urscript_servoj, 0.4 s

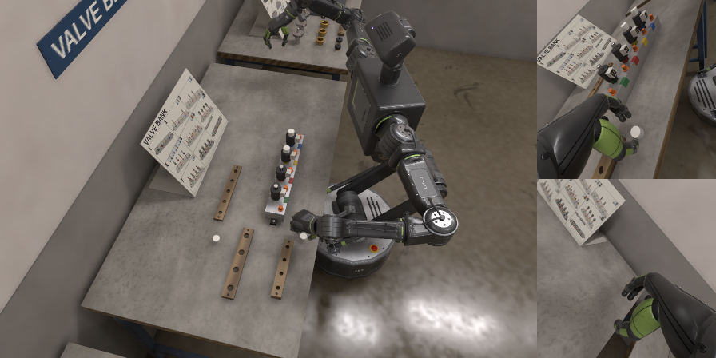R joints 111 104 -80 117 91 -83 13, 342 -471 219, 1 0 -100, 100 0 1, 44, tips 15 17 124, 24 77 125, 6 77 125, -10 41 66, -22 39 60. L joints 105 96 -111 109 118 -59 -56, 361 383 54, 3 -2 -100, -49 87 -3, 42, tips 15 -19 124, 23 -75 126, 7 -75 125, -10 -40 66, -21 -39 60. Torso joints 345. Base. Camera 562 1020 1212, -7 -60 -80, -99 13 -1
servoj([1.9325, 1.8122, -1.3895, 2.0350, 1.5834, -1.4458, 0.2265]) # right
rq_move(137) # right
set_thumb([0.015, 0.017, 0.124]) # right
set_index([0.024, 0.077, 0.125]) # right
set_middle([0.006, 0.077, 0.125]) # right
set_ring([-0.010, 0.041, 0.066]) # right
set_little([-0.022, 0.039, 0.060]) # right
servoj([1.8413, 1.6673, -1.9430, 1.9081, 2.0511, -1.0374, -0.9857]) # left
rq_move(145) # left
set_thumb([0.015, -0.019, 0.124]) # left
set_index([0.023, -0.075, 0.126]) # left
set_middle([0.007, -0.075, 0.125]) # left
set_ring([-0.010, -0.040, 0.066]) # left
set_little([-0.021, -0.039, 0.060]) # left
set_torso([0.345])
set_base([0.000, 0.000, 0.0000])

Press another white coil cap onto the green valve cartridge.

rq_move(136) # right
set_index([0.024, 0.077, 0.126]) # right
set_ring([-0.010, 0.040, 0.065]) # right
set_little([-0.021, 0.039, 0.060]) # right
servoj([1.8065, 1.6507, -1.9733, 1.8935, 2.0579, -0.9805, -1.0215]) # left
rq_move(173) # left
set_thumb([0.015, -0.024, 0.124]) # left
set_index([0.023, -0.068, 0.126]) # left
set_middle([0.007, -0.069, 0.125]) # left
set_ring([-0.010, -0.040, 0.067]) # left
